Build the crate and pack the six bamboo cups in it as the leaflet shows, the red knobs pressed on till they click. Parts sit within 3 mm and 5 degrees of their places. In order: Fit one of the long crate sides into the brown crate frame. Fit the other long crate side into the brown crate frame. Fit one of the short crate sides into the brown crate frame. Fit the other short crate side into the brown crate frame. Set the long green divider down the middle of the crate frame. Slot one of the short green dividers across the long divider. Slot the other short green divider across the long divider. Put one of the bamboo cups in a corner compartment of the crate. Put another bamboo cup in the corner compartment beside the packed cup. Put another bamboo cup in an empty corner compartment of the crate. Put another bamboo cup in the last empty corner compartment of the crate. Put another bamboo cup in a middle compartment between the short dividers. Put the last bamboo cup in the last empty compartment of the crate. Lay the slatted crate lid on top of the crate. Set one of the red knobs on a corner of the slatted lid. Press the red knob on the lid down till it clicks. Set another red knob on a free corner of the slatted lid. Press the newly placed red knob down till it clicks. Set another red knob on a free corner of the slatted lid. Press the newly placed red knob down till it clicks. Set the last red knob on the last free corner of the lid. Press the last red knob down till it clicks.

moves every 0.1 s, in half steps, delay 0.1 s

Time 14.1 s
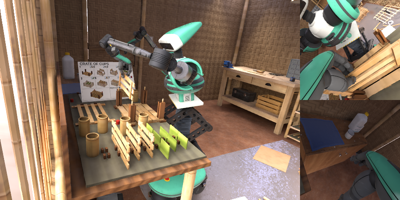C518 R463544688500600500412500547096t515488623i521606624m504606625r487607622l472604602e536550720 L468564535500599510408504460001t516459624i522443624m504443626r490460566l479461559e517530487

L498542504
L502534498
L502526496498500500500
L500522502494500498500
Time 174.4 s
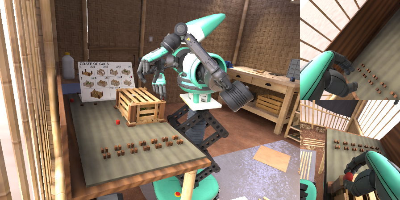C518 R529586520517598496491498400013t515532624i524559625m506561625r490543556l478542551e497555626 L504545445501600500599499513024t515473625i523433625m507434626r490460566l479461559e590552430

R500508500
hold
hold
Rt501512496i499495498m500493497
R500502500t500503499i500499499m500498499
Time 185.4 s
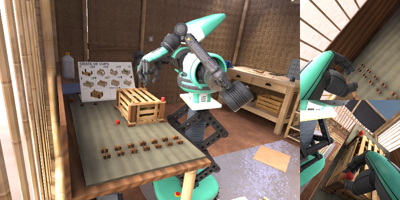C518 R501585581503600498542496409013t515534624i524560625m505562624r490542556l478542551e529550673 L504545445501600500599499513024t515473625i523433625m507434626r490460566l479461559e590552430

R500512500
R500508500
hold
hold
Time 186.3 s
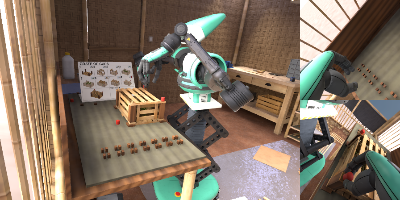C518 R501587581503600498542496409014t515532624i524561625m505562624r490542556l478542551e529551673 L504545445501600500599499513024t515473625i523433625m507434626r490460566l479461559e590552430

R500498500t500498500i500502500m500502500
R500490500t500496500i500504500m500504500
R502480500t500494500i500507500m500506500r500500503l500498504
R504474494502500502500i500505500m501504500r500499504l500499503
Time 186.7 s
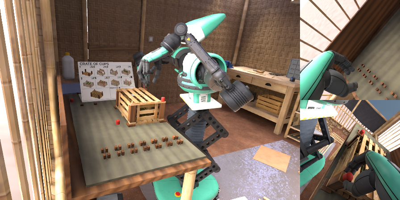C518 R501586581503600497542496409020t514530624i524564625m505565625r490542556l478542551e529550673 L504545445501600500599499513024t515473625i523433625m507434626r490460566l479461559e590552430

R505474486t500496500r500500505l501498506
R506484472502500502500r500500504l501500503
R510496465504500504500r500500504l500500503
R508510471r500500502l500500502
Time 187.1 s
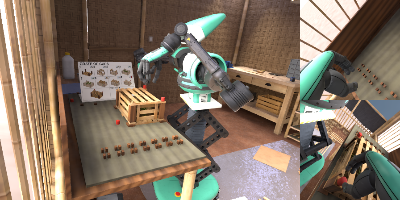C518 R501581578502600499542498409029t514525624i524569625m506569625r490542561l479540556e526550672 L504545445501600500599499513024t515473625i523433625m507434626r490460566l479461559e590552430

R505516484r500500502
R502520494
R500520500r500499501l501500501
R500526502t501499501m500500501r500499501
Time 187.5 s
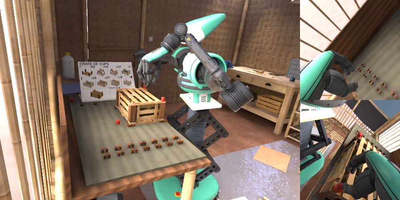C518 R503582574500600500542500409029t514525624i524569625m506569625r490542564l478540558e523551669 L504545445501600500599499513024t515473625i523433625m507434626r490460566l479461559e590552430

R500532502500500500500
Rr500499501l500499501
hold
hold
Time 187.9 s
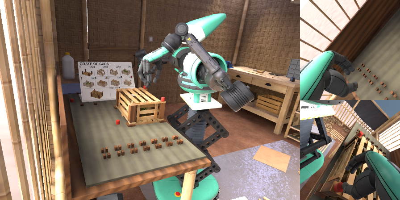C518 R503583574498600502541502409029t514525623i524569625m506570626r490541565l479540559e523551669 L505545445501600500599499513024t515473625i523433625m507434626r490460566l479461559e590552430

Rt501498502
R500528502
R500512502
R498494502
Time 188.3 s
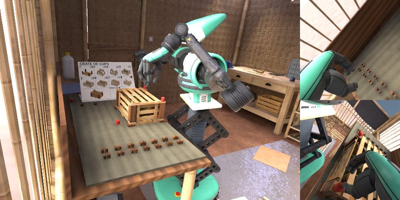C518 R503583574498600502542503409029t514525624i524569625m506569626r490540566l479539560e523551669 L505545445501600500599499513024t515473625i523433625m507434626r490460566l479461559e590552430

R498482502t502497501
R500470502t501499500e498482500
R502470500t500501499
R502476500
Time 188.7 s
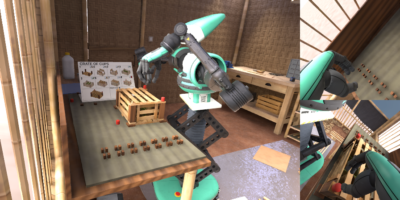C518 R502578575500600501542501409031t516523625i524569625m506569626r490540566l479539560e523550669 L504545445501600500599499513024t515473625i523433625m507434626r490460566l479461559e590552430

R500488500
hold
hold
R500502500
hold
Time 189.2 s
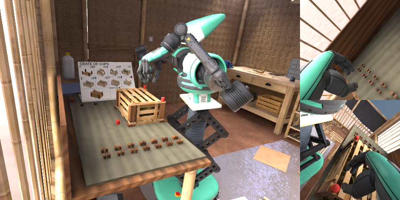C518 R503576575500600500542500409030t516524624i524569625m506569626r490540566l479539560e522548669 L504544445501600500599499513024t515473625i523433625m507434626r490460566l479461559e589552430

B500500506
B500500517
B500500530
B500501541
B500501552
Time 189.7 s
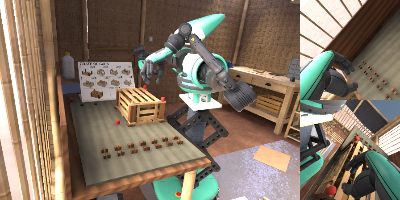C518 R502576571500600500546500411030t516524624i524569625m506569626r490540566l479539560e517548666 L509545442501600500599499517024t515473625i523433625m507434626r490460566l479461559e595552430

B499500561
B499500569
B500500575
B500500579
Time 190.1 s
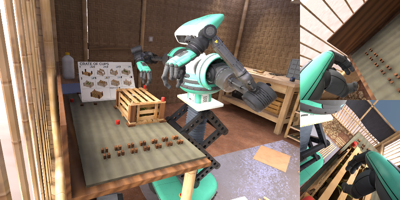C518 R501576556500600500560500420030t516524624i524569625m506569626r490540566l479539560e500548652 L531545430501600500594499534024t515473625i523433625m507434626r490460566l479461559e617552433

B499500580
B499501579
B500501577
B500500573
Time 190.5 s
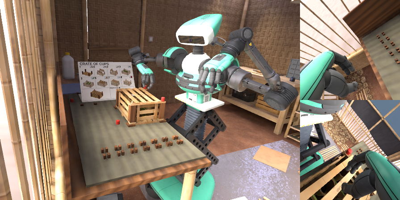C518 R504576536500600500577500436030t516524624i524569625m506569626r490540566l479539560e481548630 L562545420501600501584499554024t515473625i523433625m507434626r490460566l479461559e646552443

B500500567
B500500559
B500500549
B499500538
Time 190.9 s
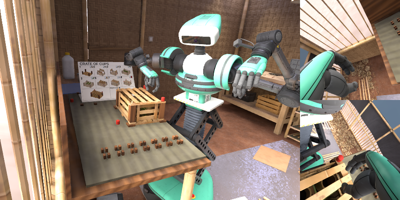C518 R510576520500600500588500453030t516524624i524569625m506569626r490540566l479539560e469548607 L590545418501600501572499570024t515473625i523433625m507434626r490460566l479461559e667552457

B499501526
B500501514
hold
hold
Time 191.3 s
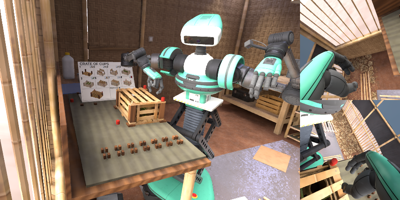C518 R515576514500600500592501460030t516524624i524569625m506569626r490540566l479539560e466548597 L602545419500600501565499576024t515473625i523433625m507434626r490460566l479461559e676552464

hold
hold
hold
hold
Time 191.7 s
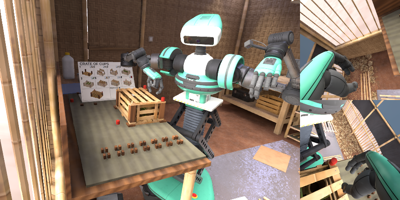C518 R514576514500600500592500460030t516524624i524569625m506569626r490540566l479539560e466548597 L602545418501600501565499576024t515473625i523433625m507434626r490460566l479461559e676552464

hold
R498500500i500501500
R496486500500502500500t499496500i500504500m500504500
R488474497500506500500
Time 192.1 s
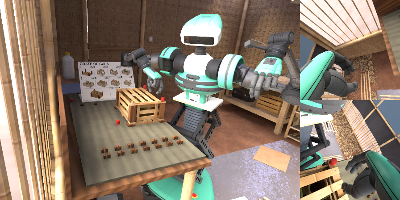C518 R514575514500600500592500460030t516524624i524569625m506570626r490540566l479539560e466548597 L602545418501600501565499576024t515473625i523433625m507434626r490460566l479461559e676552464

R463470490500516500500
R433476484500528500500
R401496475500542498500
R382518470498550498500
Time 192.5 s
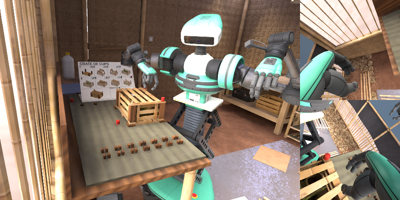C518 R504569511500600500585500447038t515520624i524573625m506573626r490540566l479539560e466547598 L602545418501600501565499576024t515473625i523433625m507434626r490460566l479461559e676552464

R376536471498554500500
R380552471498552500500
R392572472498546500500e505508516
R409592477500540500500e502510508
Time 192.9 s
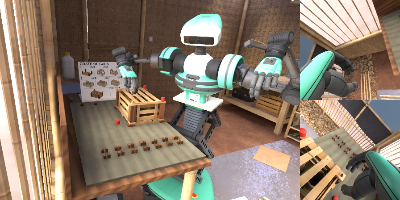C518 R479577505502600499559498420038t515520624i524573625m506573626r490540566l479539560e467548604 L602545418501600501565499576024t515473625i523433625m507434626r490460566l479461559e676552464

R433610484500530502500
R455622488498520502500
R478614493498510502500
R494598498
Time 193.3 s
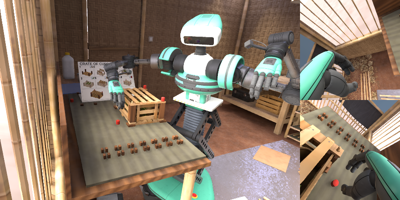C518 R466600501502600499543498410038t515520624i524573625m506573626r490540566l479539560e468552605 L602545418501600501565499576024t515473625i523433625m507434626r490460566l479461559e676552464

R502572500
R502544500
R500522500
hold
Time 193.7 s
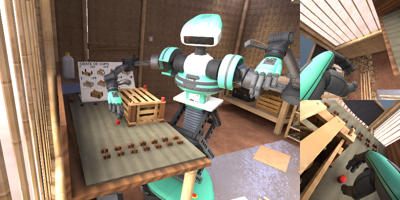C518 R466612501501600499542498409038t515520624i524573625m506573626r490540566l479539560e469556604 L602545418501600501565499576024t515473625i523433625m507434626r490460566l479461559e676552464

hold
R502502500
R502504500
R502518500
R502532500
R500538500
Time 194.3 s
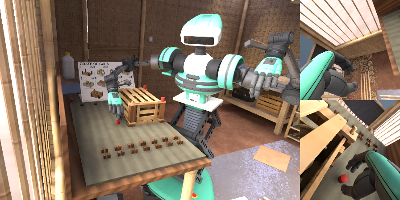C518 R466614501501600498542498409038t515520624i524573625m506573626r490540566l479539560e469557604 L602545418501600501565499576024t515473625i523433625m507434626r490460566l479461559e676552464

R500534500
R500522502
hold
R500502500
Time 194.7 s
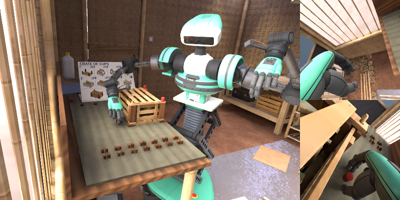C518 R466620501501600499542498409038t515520624i524573625m506573626r490540566l479539560e469559603 L602545418501600501565499576024t515473625i523433625m507434626r490460566l479461559e676552464

hold
Rt500504500i500498500m500497500
Rt500510500i500492500m500491500
Rt500513500i500488500m500487500
Rt500505500i500494500m500495500
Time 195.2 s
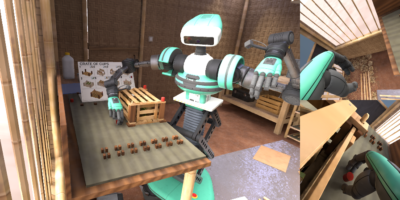C518 R466620501501600499542498409031t515524624i524570625m506570626r490540566l479539560e469559603 L602545418501600501565499576024t515473625i523433625m507434626r490460566l479461559e676552464

Rt501506498i499498499m500497498l500500499
Rt501512496i499496498m500495497r500500497l501500497
Ri499495499m500494498
Rt500508499r500500497l501501497
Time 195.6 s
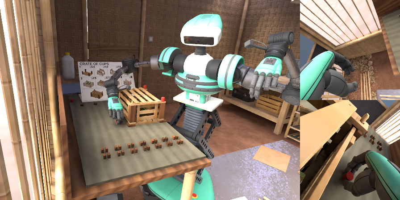C518 R466620501501600499542498409016t515533623i523563624m506564625r490540565l479539559e469559603 L602545418501600501565499576024t515473625i523433625m507434626r490460566l479461559e676552464

Rt500509498m499493498r500500497l501501497
Rt501511497i499495498m499492497
Rt501512496r500500497l500500498
R500500500i499494498r500500497l500500498
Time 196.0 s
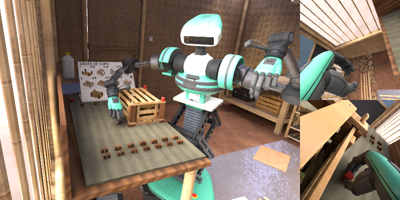C518 R466620501501600499542498409014t515533624i523562625m506562625r490540561l479540555e469559603 L602545418501600501565499576024t515473625i523433625m507434626r490460566l479461559e676552464

R500488500l500500498
R500470500e498482504
R502442500r500501498l500501498e496472508
R506414502
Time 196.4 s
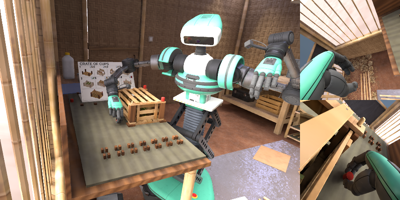C518 R466617501501600498542498409013t515534624i523562625m506562625r490540558l479540553e469557604 L602545418501600501565499576024t515473625i523433625m507434626r490460566l479461559e676552464

R512396501
R518386499t500512497r499501499l500501499
R530388498t500514495m500492497
R544396500t500516495i499493498m500491497r499502499
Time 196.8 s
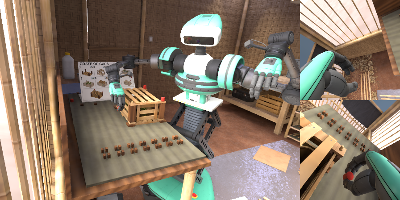C518 R468596501501600498542498409013t515534624i523562625m506562625r490541557l478541551e468552605 L602545418501600501565499576024t515473625i523433625m507434626r490460566l479461559e676552464

R558422499t501518494i499492498
R564452498t501515495
R556486497t500513496i499493498m500492497
R540508498t500511496i499494498m500493497
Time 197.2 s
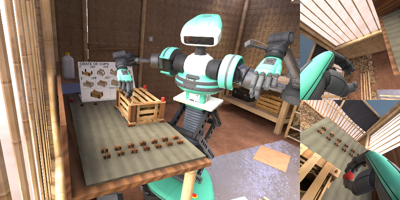C518 R479579501500600498542498409013t515534624i524562625m506562625r490543556l478542551e468548605 L602545418501600501565499576024t515473625i523433625m507434626r490460566l479461559e676552464

R522522501
R510524501
R502516500
R500508500
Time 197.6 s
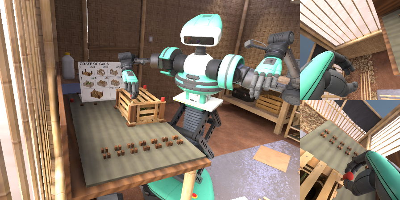C518 R485582501501600499542498409013t514533624i524561625m506562625r490543556l478542551e468549605 L602545418501600501565499576024t515473625i523433625m507434626r490460566l479461559e676552464

hold
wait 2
R498504500500502498500
R498506500
R498508500500500498500e500492502
